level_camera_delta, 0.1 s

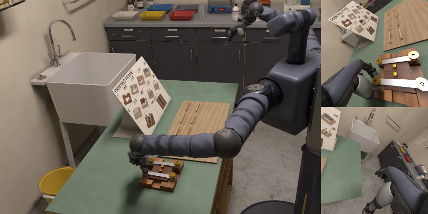R 365 673 1830, 0 100 0, -66 0 76, 96, tips 15 -12 123, 21 106 124, 4 106 125, -13 107 122, -28 104 102. L -141 908 1091, 1 100 -2, 23 -2 -97, 33, tips 15 -23 125, 24 -71 126, 7 -70 125, -10 -41 65, -22 -40 58. Base. Camera 966, -4 50 87, 100 8 0

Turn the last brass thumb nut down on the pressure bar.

R500500500 L501499501501455501501t500500500i500500500m500500500r500501501l500500500 B500500500
